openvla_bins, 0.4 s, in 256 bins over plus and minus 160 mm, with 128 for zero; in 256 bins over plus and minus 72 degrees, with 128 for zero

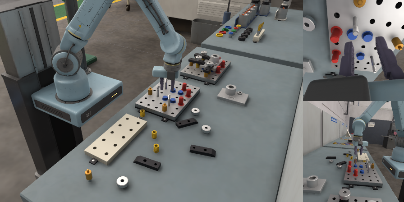R 83 -58 1073, 0 83 55, -99 -9 13, 33. Base. Camera 667, 0 -83 -56

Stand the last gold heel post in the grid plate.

85 166 79 128 118 121 116 128 128 128
